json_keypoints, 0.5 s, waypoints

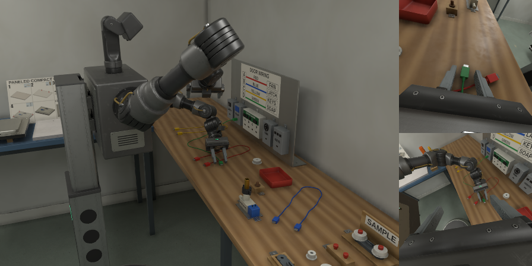R 375 -85 1209, 22 76 -61, 95 -31 -5, 110. L 519 61 837, -19 -80 -57, -97 23 0, 42. Base. Camera -172 -1363 1568, 36 87 -35, 92 -39 -2
{"right": {"points": [348.5, -176.8, 1282.1, 313.3, -65.0, 1212.2, 436.7, -105.5, 1206.3]}, "left": {"points": [541.2, 156.2, 905.9, 488.4, 67.9, 837.0, 548.6, 53.5, 837.0]}, "base": [0.0, 0.0, 0.000]}

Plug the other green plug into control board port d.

{"right": {"points": [348.6, -176.6, 1282.2, 313.5, -64.7, 1212.3, 436.9, -105.2, 1206.4]}, "left": {"points": [542.6, 155.8, 905.8, 508.9, 63.1, 836.7, 528.5, 58.2, 836.7]}, "base": [0.4, 0.0, -0.001]}
